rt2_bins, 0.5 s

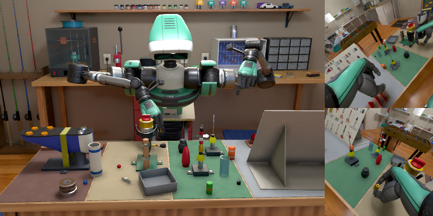R 467 -33 92, -11 32 -94, 95 32 0, 5, tips 15 32 125, 16 58 126, 7 45 64, -10 41 58, -22 41 52. L 398 304 245, -4 -17 -99, -96 26 0, 15, tips 16 -26 124, 15 -68 126, 7 -43 74, -10 -40 66, -21 -39 60. Base. Camera 1652 20 545, -96 -4 -29, -4 100 -1

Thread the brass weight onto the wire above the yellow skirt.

0 147 210 176 128 129 114 255 128 128 128 128 128 128 128 128 128 128 128 128 128 128 128 128 128 128 128 128 128 216 128 128 128 128 128 128 128 128 128 128 128 128 128 128 128 128 128 128
